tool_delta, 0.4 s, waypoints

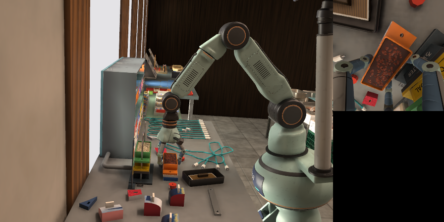R 37 529 1236, 0 100 -1, -100 0 -1, 77, tips 0 -47 147, 40 23 147, -39 23 147. Base. Camera 577, 2 25 97, 100 -7 0

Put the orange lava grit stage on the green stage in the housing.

R500500498500500500480t500509499i491493498m509493498 B500500500
